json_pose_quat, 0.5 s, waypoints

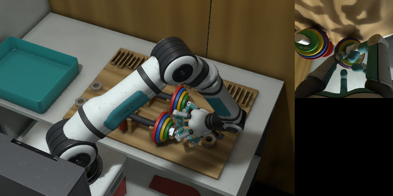R 484 -134 99, 8 80 -59, -77 43 48, 21, tips 0 0 146, 25 -8 108, 16 22 108, -16 22 108, -26 -9 109. Base. Camera -482 -537 1354, 60 33 -73, 45 -89 -3
{"arm": {"position": [0.484, -0.134, 0.099], "rotation": [0.221, -0.364, 0.815, 0.392], "gripper": 0.021, "thumb": [0.000, 0.000, 0.146], "index": [0.025, -0.008, 0.108], "middle": [0.016, 0.022, 0.108], "ring": [-0.016, 0.022, 0.108], "little": [-0.026, -0.009, 0.109]}, "base": [0.000, 0.000, 0.000]}

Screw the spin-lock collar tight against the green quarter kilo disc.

{"arm": {"position": [0.475, -0.132, 0.088], "rotation": [0.219, -0.364, 0.816, 0.392], "gripper": 0.020, "thumb": [0.000, -0.001, 0.147], "index": [0.026, -0.009, 0.109], "little": [-0.026, -0.008, 0.110]}}
